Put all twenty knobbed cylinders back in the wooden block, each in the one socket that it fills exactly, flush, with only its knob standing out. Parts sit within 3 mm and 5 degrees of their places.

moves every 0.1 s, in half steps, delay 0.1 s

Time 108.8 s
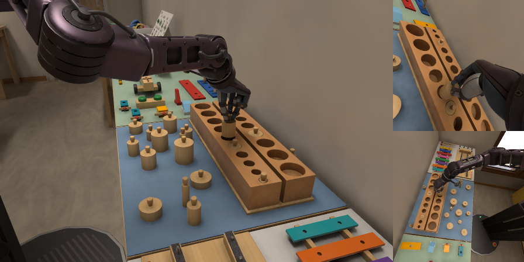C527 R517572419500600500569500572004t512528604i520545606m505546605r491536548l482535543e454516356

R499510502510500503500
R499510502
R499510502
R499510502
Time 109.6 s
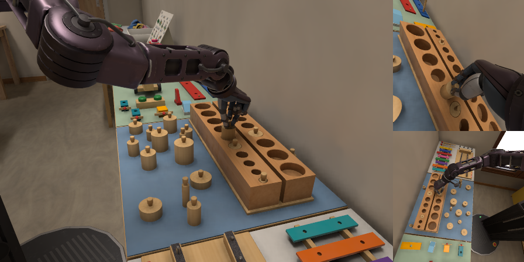C527 R517576419499600506569497572004t512528604i520545606m505546605r491536548l482535543e453518357

R499510502
R499510502
R499510502
R497510501
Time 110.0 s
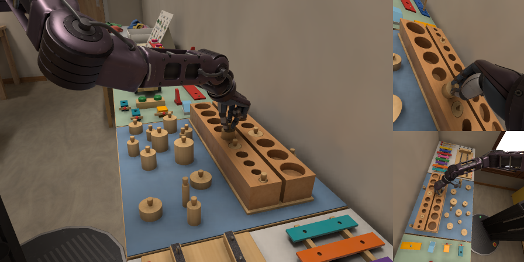C527 R517579419499600506569497572004t512528604i520545606m505546605r491536548l482535543e453519357

R497510501
R499510502
R499510502
R499510502
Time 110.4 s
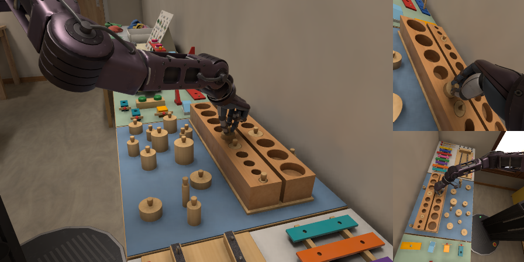C527 R517581419499600506569497572004t512528604i520545606m505546605r491536548l482535543e453520358

R497510501
R497510501
R499510502
R499508502
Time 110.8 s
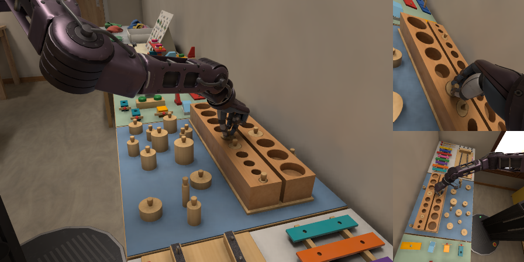C527 R517583419499600506569497572004t512528604i520545606m505546605r491536548l482535543e453521359

R499504502t503510497i498492497m500497499r500501499
hold
hold
R499500502500498500500t501505499i499496499m500498500
Rt499500500i499500500m500500499r500499500
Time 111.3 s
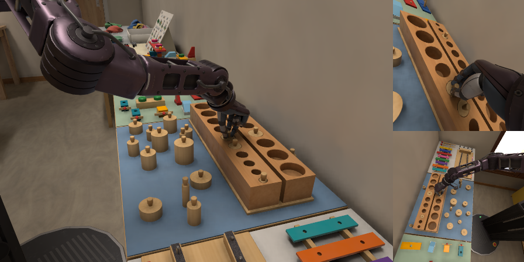C527 R517584419499600506569497572004t513528604i521545606m506546605r491536547l482535543e453522360

R497498501500498500500t500498500i500502500m500502500
R497494501t500496500i500506501m500505500
R499478502t500490500i501515500m500512500r500500501l500500501
R495464502i499514499m500513500r500499503l501498502
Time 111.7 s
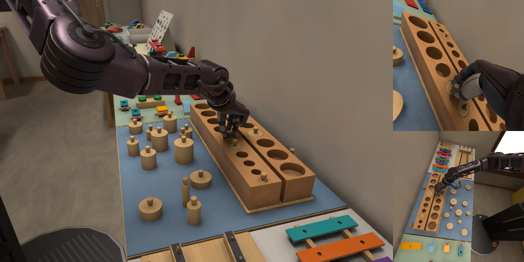C527 R517584419499600506568497573009t512526605i521548606m506548605r491535547l482535543e453521359

R478464500498500499500t500496500i499508499m500509500l500498504
R455474500i499502499m500503500r500499505l500499503
R427488499496500500500r500499504l500500502
R405502497494502499500r500500504l500500501
